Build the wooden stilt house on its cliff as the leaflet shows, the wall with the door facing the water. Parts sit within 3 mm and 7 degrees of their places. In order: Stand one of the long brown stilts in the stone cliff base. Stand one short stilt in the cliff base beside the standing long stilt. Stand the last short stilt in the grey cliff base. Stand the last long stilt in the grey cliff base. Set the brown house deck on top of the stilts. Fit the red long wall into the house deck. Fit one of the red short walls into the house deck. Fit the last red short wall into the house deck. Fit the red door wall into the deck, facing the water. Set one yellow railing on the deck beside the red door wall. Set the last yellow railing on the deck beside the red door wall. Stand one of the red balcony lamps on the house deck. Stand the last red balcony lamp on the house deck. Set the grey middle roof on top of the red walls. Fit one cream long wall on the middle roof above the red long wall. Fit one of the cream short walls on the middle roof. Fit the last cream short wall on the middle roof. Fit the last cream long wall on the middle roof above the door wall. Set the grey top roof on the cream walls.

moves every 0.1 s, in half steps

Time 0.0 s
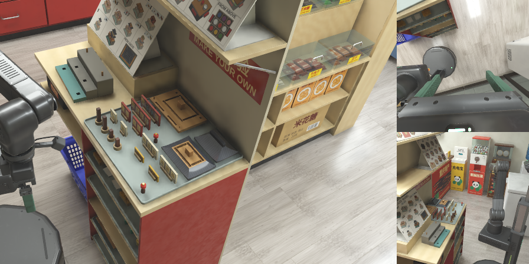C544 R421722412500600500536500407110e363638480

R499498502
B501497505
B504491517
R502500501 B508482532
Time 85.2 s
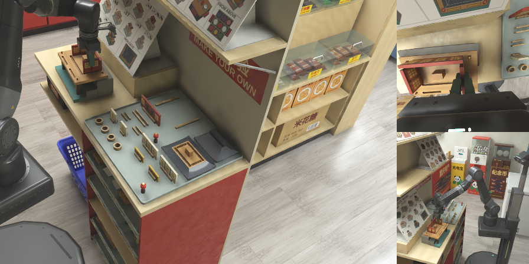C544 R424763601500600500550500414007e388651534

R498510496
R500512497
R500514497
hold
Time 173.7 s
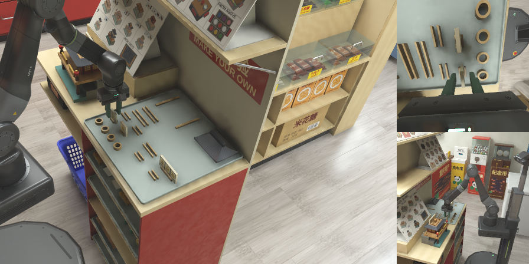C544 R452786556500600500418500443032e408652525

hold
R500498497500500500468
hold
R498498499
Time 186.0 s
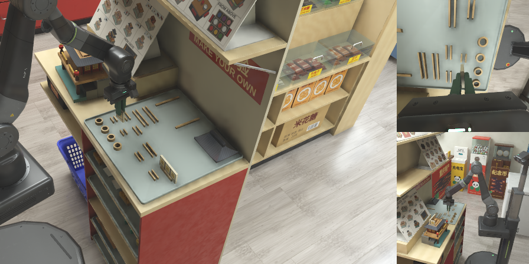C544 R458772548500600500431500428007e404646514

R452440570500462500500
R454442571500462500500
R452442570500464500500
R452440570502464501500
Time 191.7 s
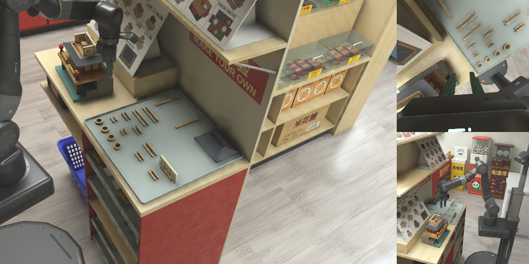C544 R448748570499600500505500400032e393643512

R563520417500528497500
R563520419498528499500
R563520419498528499500
R564520418498528499500
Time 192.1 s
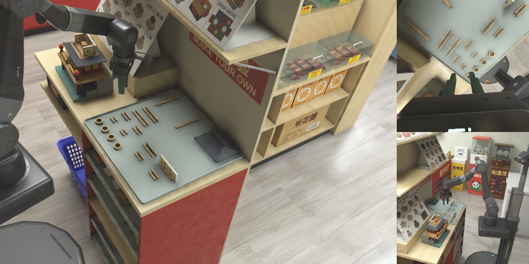C544 R463753552500600500483500402032e399643508

R563520417500530500500
R561520418501530498500
R561520418500528497500
R561520418498528499500
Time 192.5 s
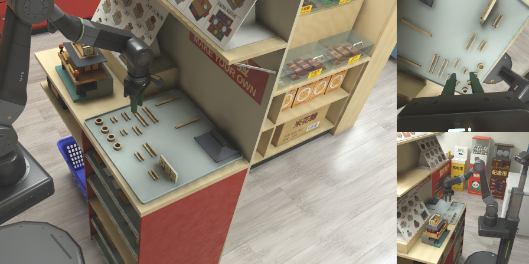C544 R477758534500600501461501408032e408644504

R561520418498528499500
R563518419498528499500
R563518419500528500500
R561520418500528500500
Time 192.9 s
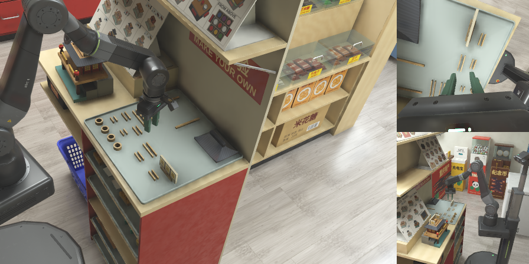C544 R491762516500600501442500419032e419648500

R561520418498528499500
R559522421498528499500
R552534431498530499500
R542546443498530499500
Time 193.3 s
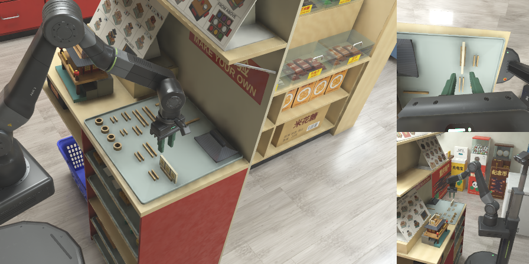C544 R505768498500600500425500434032e431654495

R523546467498520499500
R508538488500510497500
R498522499501506498500
R494506500500502500500
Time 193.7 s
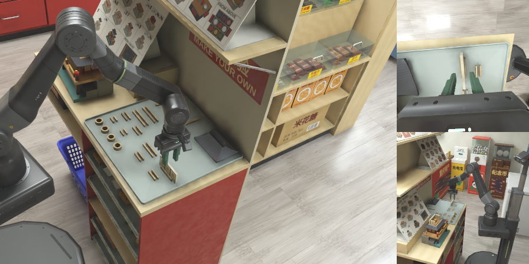C544 R508777494500600500418500442032e437658494

R497498500
hold
hold
hold
R496496502
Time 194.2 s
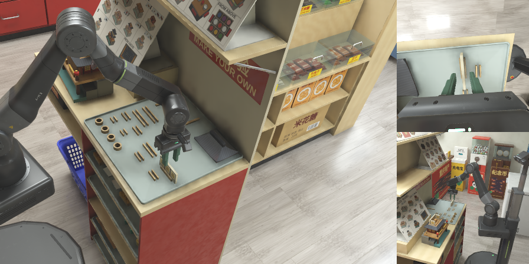C544 R508777494500600500418500442032e437659494

R495496503
hold
hold
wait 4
R496516502
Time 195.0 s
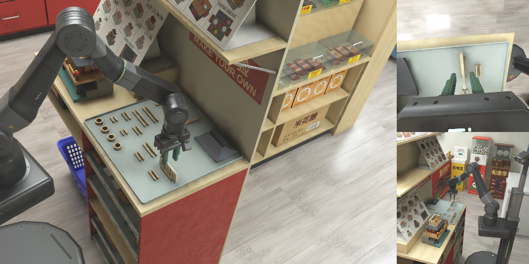C544 R508777494500600500418500442032e437658495

R496532502
R496538502
R496534502
R497520500
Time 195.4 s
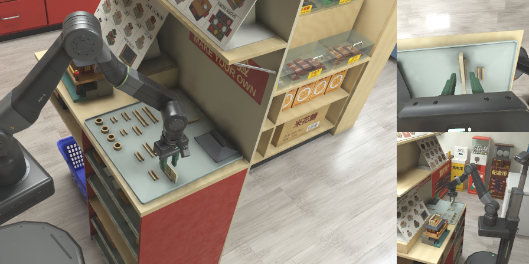C544 R508785495500600500418500442032e441662496

hold
hold
R496498499500500500468
hold
R497498500
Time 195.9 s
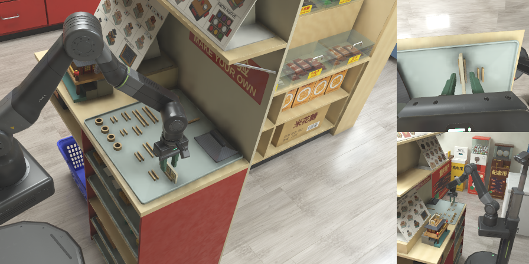C544 R508786494500600500418500442028e441662496

hold
hold
hold
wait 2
R497480500
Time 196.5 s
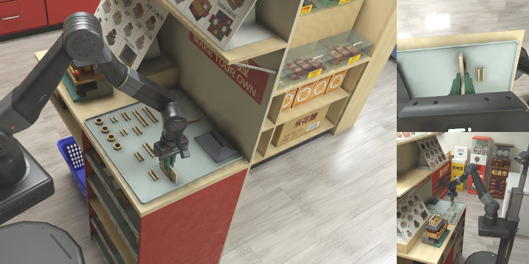C544 R508785495500600500418500442007e441662496

R493462505
R476448524500502500500
R459446547
R445450563
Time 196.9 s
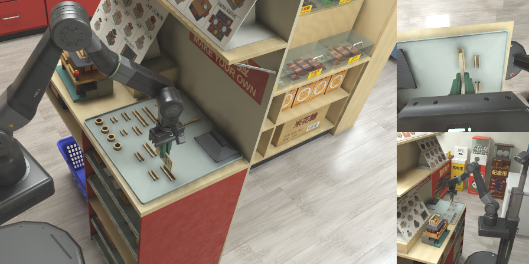C544 R502775502500600500418500443007e433656497

R435456574500502500500
R433460577
R433460577
R434460575
